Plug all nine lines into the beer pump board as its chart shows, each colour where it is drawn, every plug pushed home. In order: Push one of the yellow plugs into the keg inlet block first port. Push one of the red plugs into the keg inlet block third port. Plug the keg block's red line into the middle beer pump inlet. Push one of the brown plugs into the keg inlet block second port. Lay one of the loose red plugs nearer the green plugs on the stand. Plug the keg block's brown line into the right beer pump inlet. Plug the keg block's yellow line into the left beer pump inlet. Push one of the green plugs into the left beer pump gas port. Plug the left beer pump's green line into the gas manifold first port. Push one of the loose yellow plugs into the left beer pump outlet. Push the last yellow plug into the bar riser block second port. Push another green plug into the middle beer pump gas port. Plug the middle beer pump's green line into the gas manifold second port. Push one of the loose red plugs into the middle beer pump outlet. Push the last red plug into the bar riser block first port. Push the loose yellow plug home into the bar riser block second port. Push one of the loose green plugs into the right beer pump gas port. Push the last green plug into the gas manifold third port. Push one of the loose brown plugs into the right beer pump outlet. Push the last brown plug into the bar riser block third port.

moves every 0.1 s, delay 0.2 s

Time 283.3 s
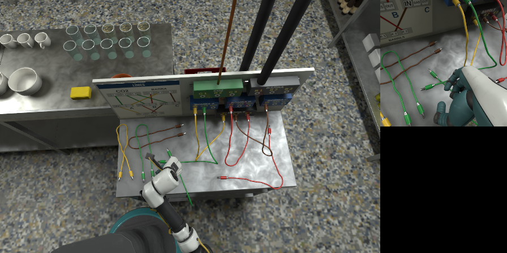C569 R468757299453588501560531574013t517527607i517567608m506543574r490540566l479539560e504737210

R499530521510474492500
R497524518511472491500
R497515514511473490500
R497509512511475490500
R498513509509479491500
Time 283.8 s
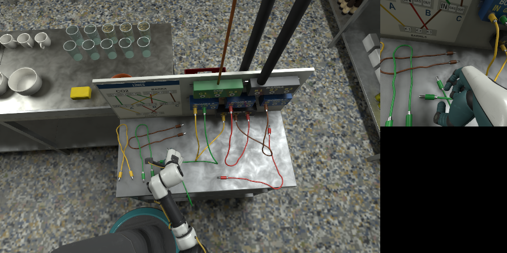C569 R468769309466594497526512596013t517527607i517567608m506543574r490540566l479539560e500740210

R498522507507483492500
R497529503505490495500
R497528500503495497500
R497518498
hold
